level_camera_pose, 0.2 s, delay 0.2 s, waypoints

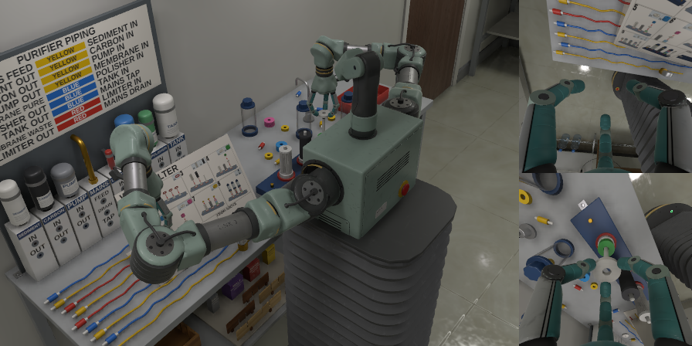R 169 1027 1701, 0 100 0, -25 0 -97, 38, tips 0 -25 146, 25 14 147, -24 14 146. L -324 896 1003, 0 100 1, 3 -1 100, 69, tips 0 43 147, 37 -21 147, -37 -21 147. Base. Camera 2017, -4 60 80, 100 6 0
R542757675500600500475500403038t500500500i500500500m500500500 L419724501500600501503499600069t500500500i500500500m500500500 B500500500

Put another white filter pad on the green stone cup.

R542758675500600500475500403024t500505498i493496498m507496498 L419724501500600501503499600070 B501500500
